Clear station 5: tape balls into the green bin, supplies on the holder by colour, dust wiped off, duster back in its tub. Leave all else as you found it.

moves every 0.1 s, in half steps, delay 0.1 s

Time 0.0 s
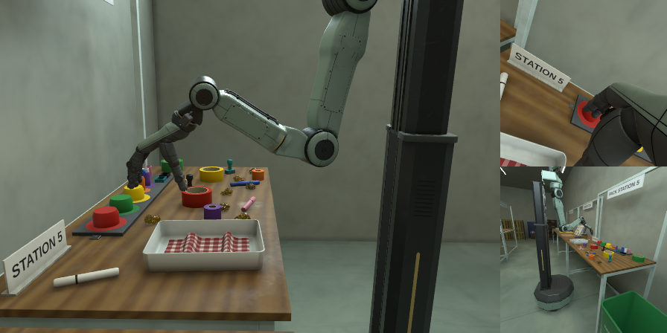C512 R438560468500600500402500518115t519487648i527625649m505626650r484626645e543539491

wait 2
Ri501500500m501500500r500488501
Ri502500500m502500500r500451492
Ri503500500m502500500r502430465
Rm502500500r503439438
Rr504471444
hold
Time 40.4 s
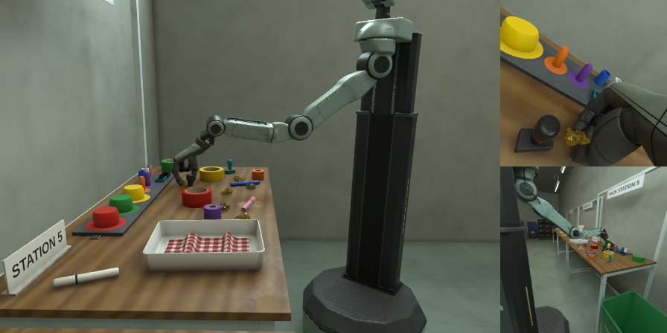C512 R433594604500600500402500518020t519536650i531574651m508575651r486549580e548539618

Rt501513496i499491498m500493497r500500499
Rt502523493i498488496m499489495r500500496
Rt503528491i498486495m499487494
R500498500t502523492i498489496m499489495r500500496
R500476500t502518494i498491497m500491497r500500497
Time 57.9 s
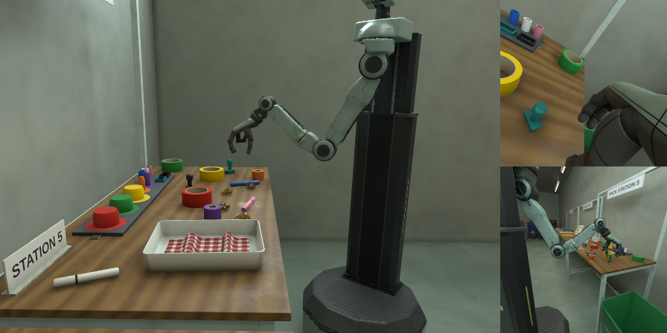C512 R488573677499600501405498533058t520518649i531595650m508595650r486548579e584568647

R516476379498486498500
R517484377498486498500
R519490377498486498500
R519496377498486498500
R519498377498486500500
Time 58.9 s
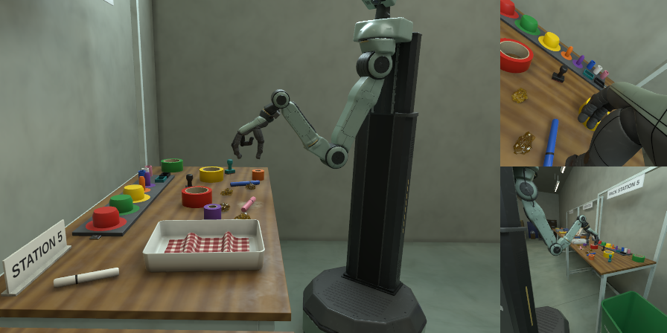C512 R498568609500600501400500507058t520518649i531595650m508595650r486548579e588570624

R509540441498492500500
R504538474
R501518494
hold
hold
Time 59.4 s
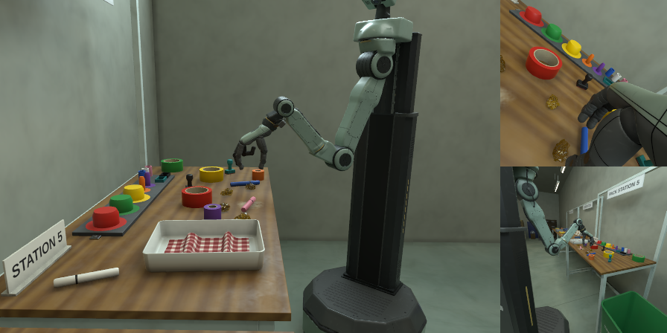C512 R500574594500600500400500501058t520518649i531595650m508595650r486548579e593572620

R500504500
R500528500
R500552500t500505500i500498500m500498500
R500566502t500508500i500495500m500494500
R500568502t500511500i500491500m500491500
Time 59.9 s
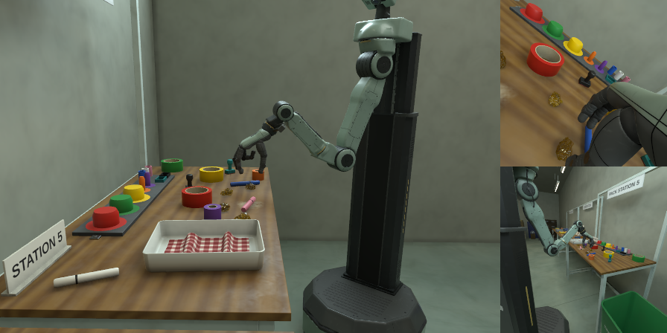C512 R500581594500600500400500501057t520519649i531595650m508595650r486548579e596573621

R502560500500500500500t500511500i500490500m500489500
R500546500t500512500i500489500m500489500
R500524500t500511500i500489500m500489500
Rt500511500i500489500m500489500
Rt499505499i500489500m500489499
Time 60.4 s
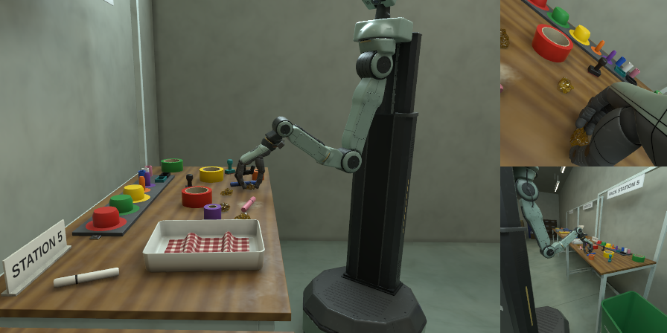C512 R499594594500600500400500501027t520534649i531580650m508580650r486548579e603575623

Rt499507499i500494500m500493499
Rt500504499i500498500m500497499
Rt501515496i499495498m500494497r500500499
Rt502523492i498490496m499490495r500500496
Rt502523492i498490496m499489495
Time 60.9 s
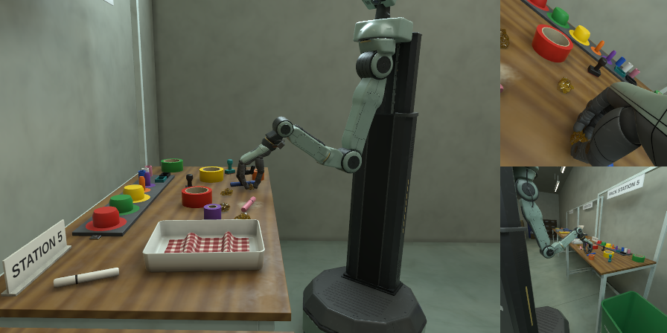C512 R500594594500600500400500501014t520539649i531572650m508573650r486548579e603575623

Rt502517494r500500496
R500496500i499494498m500493497r500500497
R500476500t501513496r500500497
R500452500t501512496m500494498r500501497
R498436500t501511496r500501497
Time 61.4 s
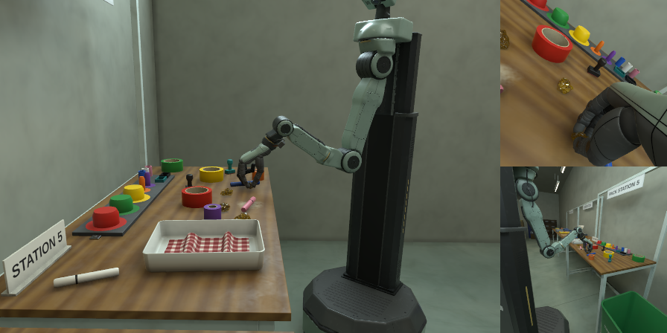C512 R500592594500600500400500501003t520547647i531569649m508569649r486549573e602575623

R498428500t500510497i499495499m499495498r500501497
R500436500t500509497r500501497
R500452500t500508498i499496499
R500474500t500507498m500496499r500501498
R500492500t500506498r500502499
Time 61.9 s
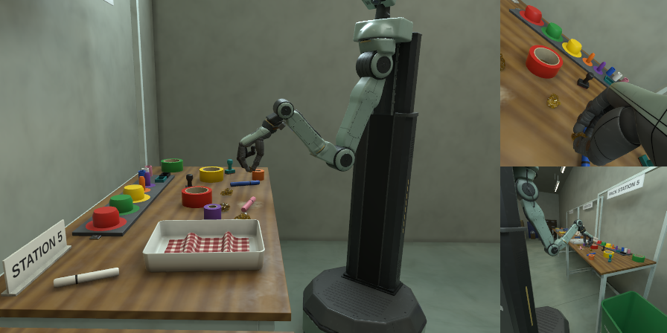C512 R500575594500600500400500501003t520547648i531569650m507569649r486550569e594572620

Rt500506498i500497499
Rt500505499m500497499
R499496504t500503499i500498499
R498484528500498500500m500498499r500499501
R497472558t500503499i499499500r500498502
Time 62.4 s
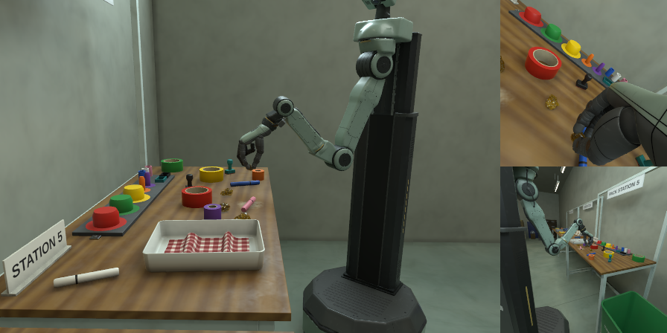C512 R500574595500600500400500501005t520546648i531569649m508570650r486552568e593572620

R498476593500496500500t500503499r500498503
R498488619r500499503
R497496629500496498500
R497496629500494498500
R497498629502494500500r500500501
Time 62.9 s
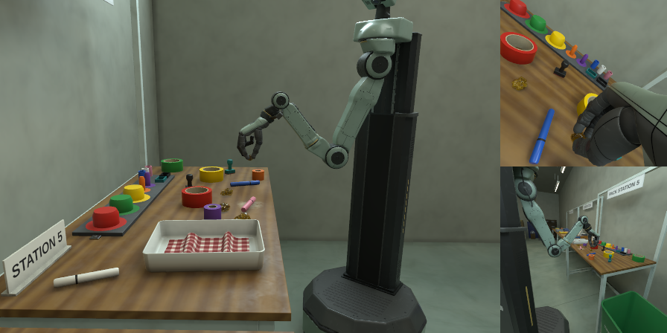C512 R499569625500600499400500497006t520545648i530570650m508570650r486550571e591572630

R497502627502496500500
R497508627500496500500
R497512627502496500500
R497520627502496500500
R497526625
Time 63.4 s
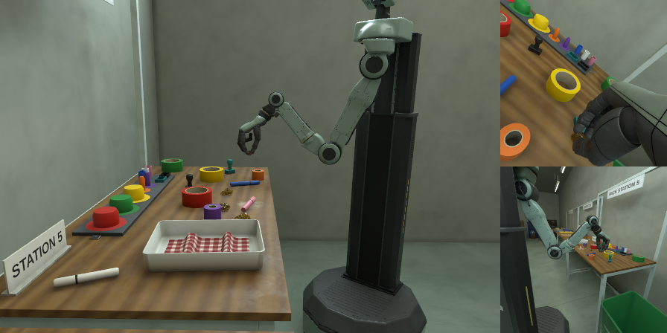C512 R498571661500600500400500492006t520545648i530570650m508570650r486550572e589570644

R498538621502496500500
R498546617502496500500
R497558613502496500500
R496568609
R497578601502498500500
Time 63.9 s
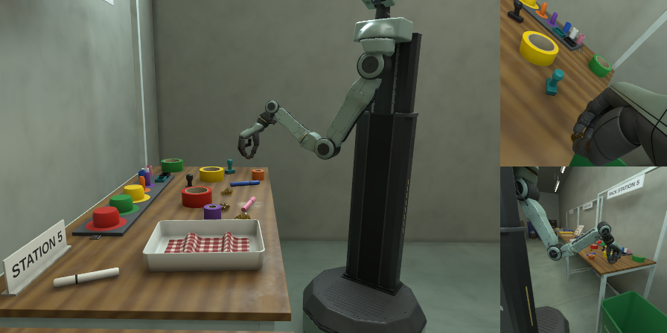C512 R498584694501600500401500488006t520545648i530570650m508570650r486550572e589567658

R498586593502496500500
R497590585
R498594579502498502500
R498588566502498502500
R500580557502498500500
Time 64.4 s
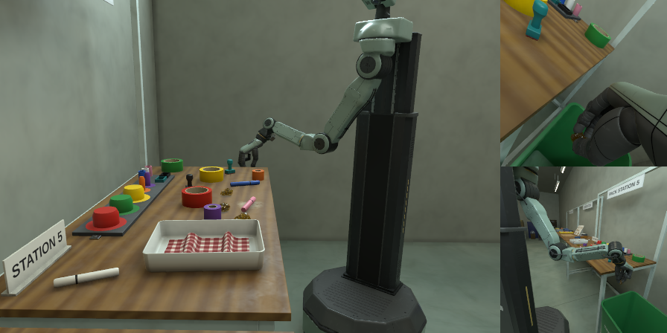C512 R498609719500600499401500485006t520545648i530570650m508570650r486550572e588563669

R499578548
R497582534
R497586520
R499582508
R498574500
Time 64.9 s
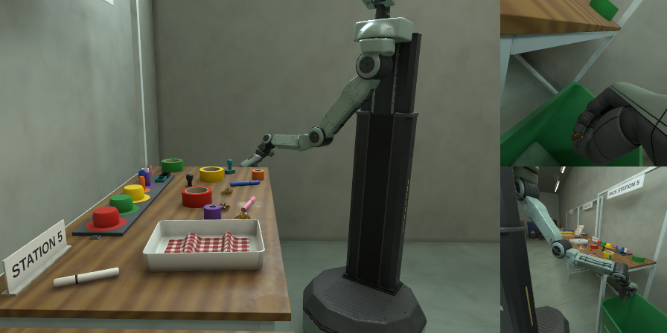C512 R497632730501600499401500484006t520545648i530570650m508570650r486550572e584557678

R498546498
R499516496
hold
hold
hold
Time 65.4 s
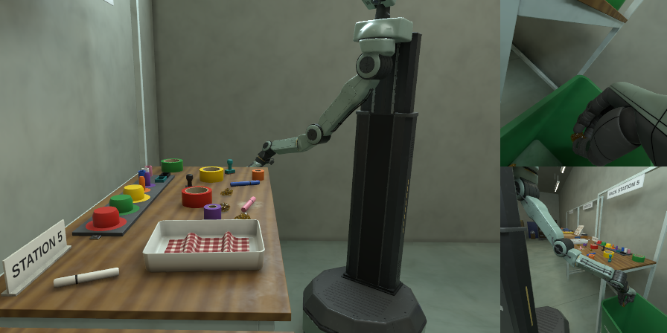C512 R497640729500600500401500484006t520545648i530570650m508570650r486550572e582554680

hold
R500498500t500502499i500499499m500499499r500499501
Rt500494500i501506500m500506500r500499503
R500498500t500484500i501515500m500514500r500499506
Rt500481500i500516500m500516500r500499506
Ri500512500m500512500
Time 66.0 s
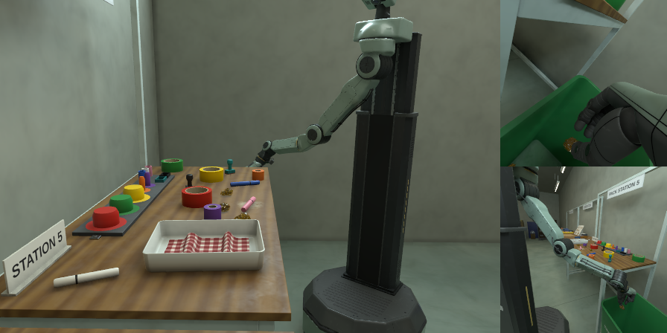C512 R497640729500600500401500484025t520535648i531579650m508579650r486549577e582554680

Rt500493500r500500502
hold
hold
hold
hold
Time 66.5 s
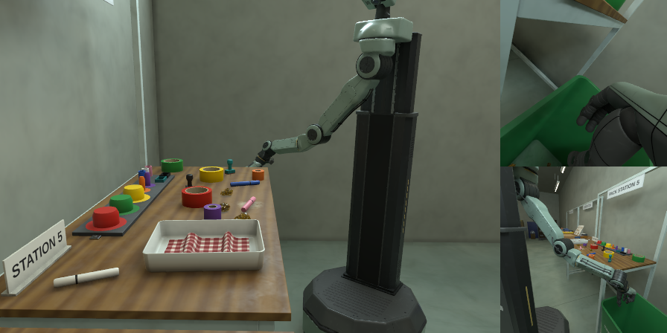C512 R497640729500600500401500484044t520525648i531587650m508588650r486549580e582554680

hold
hold
hold
hold
hold
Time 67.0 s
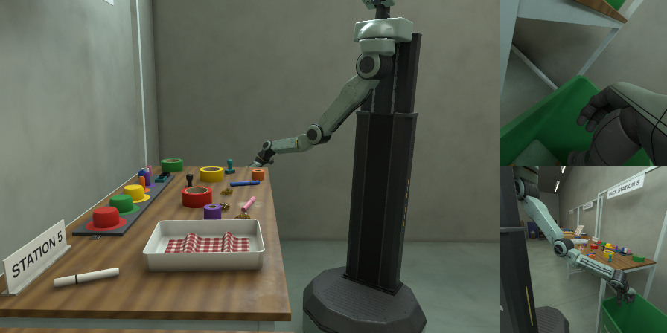C512 R497640729500600500401500484044t520525648i531587650m508588650r486549580e582554680

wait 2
R500464500
R498428498500498500500t500498500i500502500m500502500
R496410487t500495500i500506500m500505500
R492402474t500492500i500509500m500508500
R483400453500498498500
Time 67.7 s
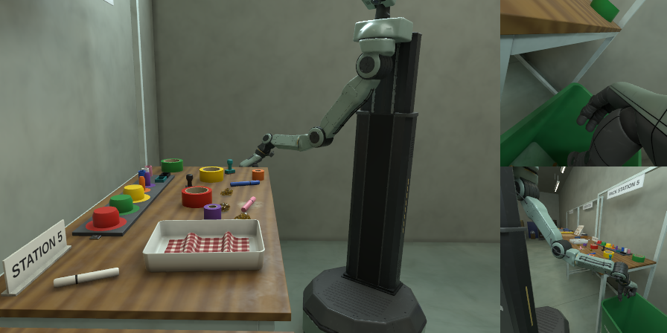C512 R497627728500600500401500483047t519523648i531589650m508590650r486549580e584558677

R475400436500496498500
R471402423498494498500
R472404419498494498500
R472410415498496498500
R471414409499496496500
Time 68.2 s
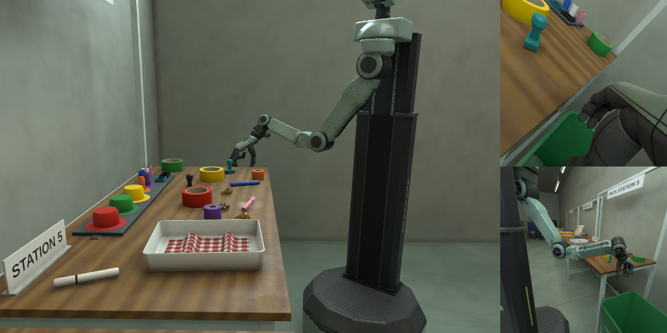C512 R490599711501600501402501480060t519517648i531596650m508596650r486549580e583561668

R470420402499494496500
R469428398498494498500
R472438393500496498500
R474446389500496498500
R475454385498494500500
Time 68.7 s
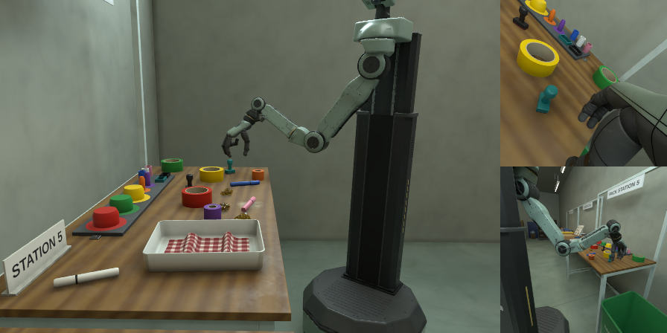C512 R482578684503600502403503476060t519517648i531596650m508596650r486549580e576560659

R475462381500494500500
R480472380500496500500
R482476376500496500500
R487484375500496500500
R491488375498496500500
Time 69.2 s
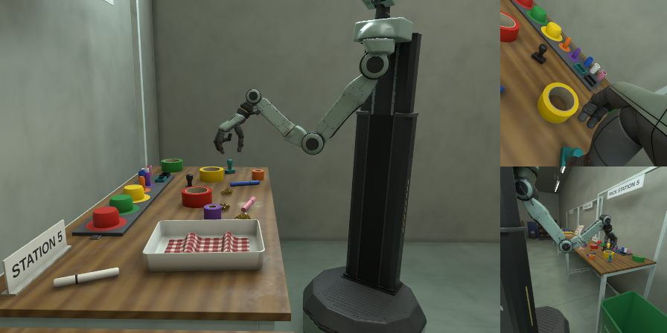C512 R476568650503600503404504472060t519517648i531596650m508596650r486549580e570560646

R493492375498496502500
R495496374
R501500373498498502500
R503502375498496502500
R507504376
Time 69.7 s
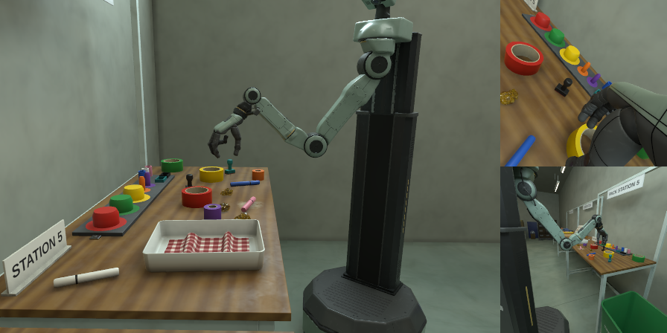C512 R474567615503600502405503469060t519517648i531596650m508596650r486549580e568560630

R511504376497498504500
R513504376497498504500
R514510383498498502500
R509528414498498502500
R505544452
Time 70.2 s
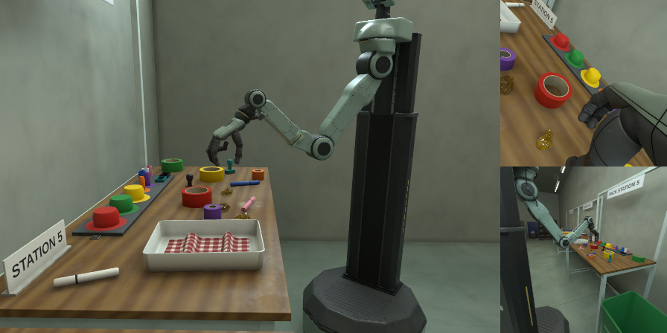C512 R476568581501600501406501467060t519517648i531596650m508596650r486549580e570560615

R503532480
R501510496498500502500
hold
hold
R500528502
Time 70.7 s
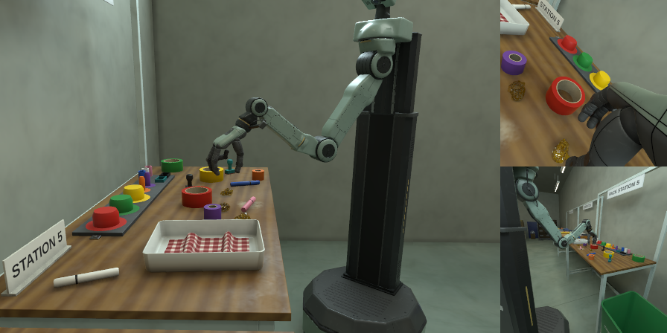C512 R477575574500600501406500467060t520517648i531596650m508596650r486549580e573561613

R498556502t500503500i500498500m500498500
R498568502498500500500t500506500i500495500m500495500
R500568502t500509500i500491500m500492500
R500558502t500511500i500490500m500490500
R500544500t500510500i500489500m500489500
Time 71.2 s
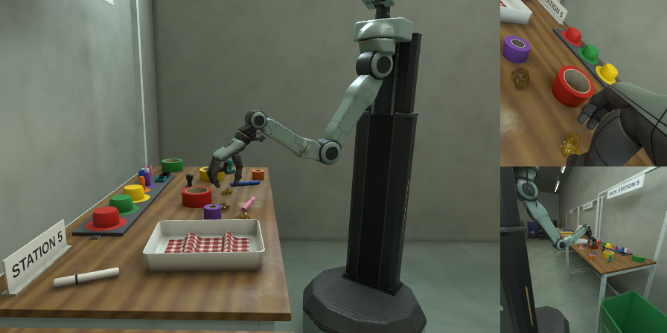C512 R476588574500600500406500466051t520522648i531592650m508591650r486549580e578564615

R500522500t500509500i500489500m500489500
Rt500509500i500489500m500489500
Rt500509500i500489500m500488500
Rt500510500i500494500m500494500
R500502500t500509500i499494500m500494499
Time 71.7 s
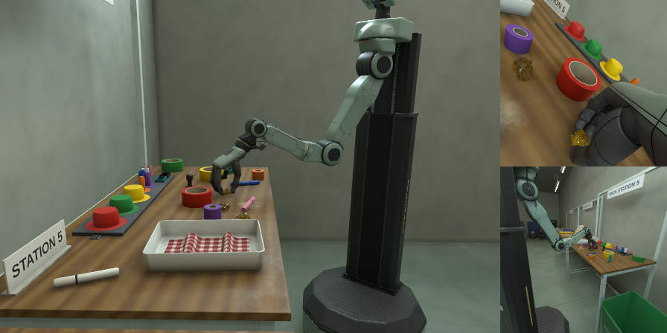C512 R476594574500600500406500466022t520534649i531575650m508576651r486549580e580565616

Rt500502500i499495500m500495499
Rt501510497i499492498m500492497r500500499
Rt502521493i498488496m499487495r500500496
Rt502523492i498489496m499487495
Rt501517494i498492497m500491496r500500496
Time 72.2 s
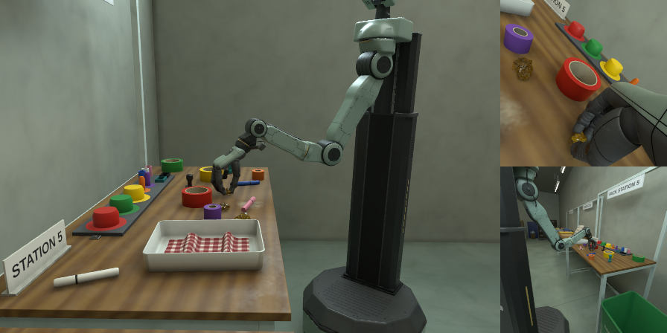C512 R476594574500600500406500466008t520541648i531568650m508569649r486549578e580565616

Rt500512496m500494498r500500497
R500496500t500509497i499494498m500495498r500500497
R500476500t500508497i499495498r500501497
R500452500t500507498i500495499m500496498r500501497
R500436500t500506499i500496499r500501497
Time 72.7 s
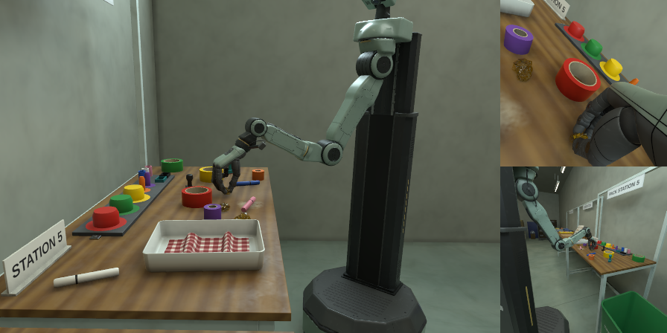C512 R476592574500600500406500466003t521545647i530567649m508567649r486549573e580565615

R500428500t500505499m500497499r500501497
R500436500i499497499r500501497
R500450500t500504499r500501498
R500474500t499502499i499498499m500498499r500501500
Rt499501500i500499500r500500502
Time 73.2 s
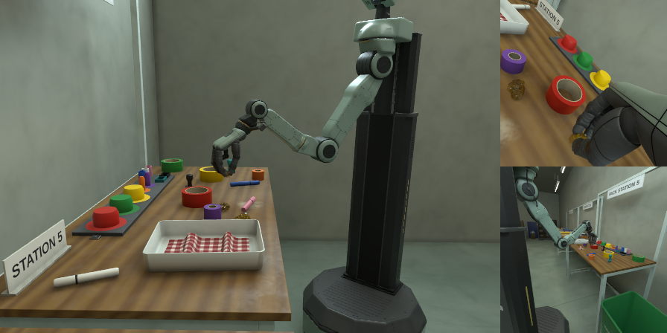C512 R476575574500600500406499467004t520544648i531566650m508567650r486551568e574562613

Rm500498500r500499504
Rt500502500r500498505
R500494502t500502500r500499504
R502468514r500499504
R505444535
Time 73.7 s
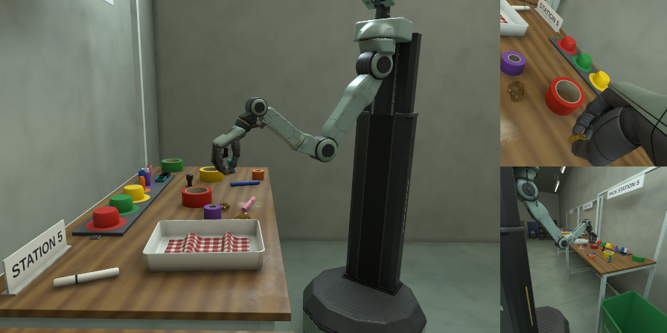C512 R476574574500600500406500466006t520542649i531566650m508567650r486549573e573561613

R509452574500502500500r500499503
R514472609500504500500
R515486626500504498500r500500502
R517490630500504498500
R517492628500504498500
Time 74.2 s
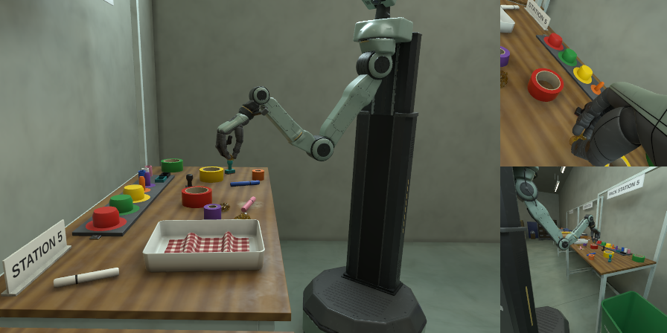C512 R479564597499600499405499469006t520541649i531566650m508567650r486548577e572562622

R517494628502504498500
R515498628502504498500
R515502628500504498500r500500501
R515506628500504500500t499502499
R515510626502506500500
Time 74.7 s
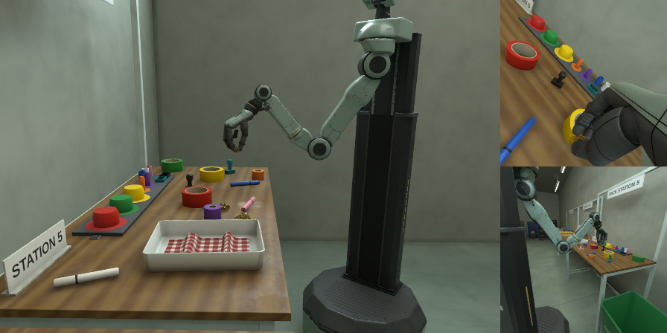C512 R484563633500600499404500472006t520541649i531566650m508567650r486549578e575564638

R518516624
R518524624500504498500
R514534621500504498500
R514542619502504500500
R515552616502504500500
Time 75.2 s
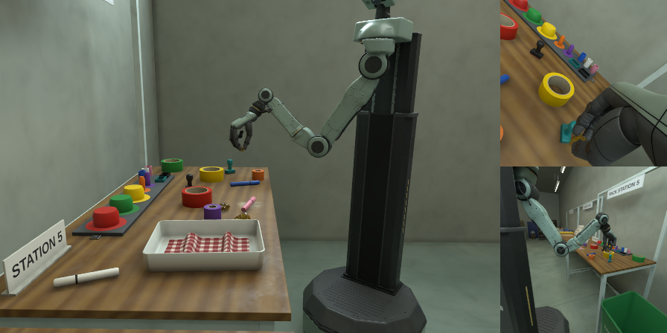C512 R489568668500600499403500476006t520541649i531566650m508567650r486549579e579564653

R514560609502504500500
R512570605502504500500
R513578599502504500500
R512584593502504500500
R511590589502504500500
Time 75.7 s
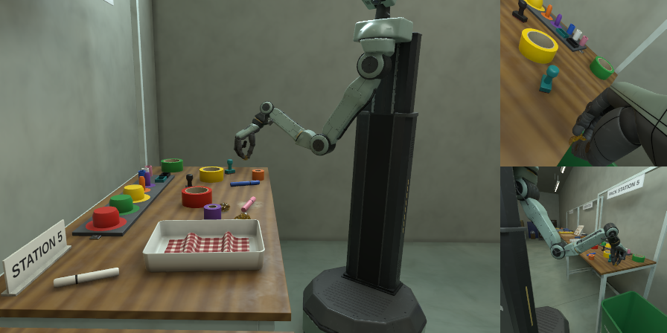C512 R493586698500600499402500479007t520541649i531566650m508567650r486549579e585564663

R510594584
R508596578502504502500
R508594568
R507590562502502500500
R505588547
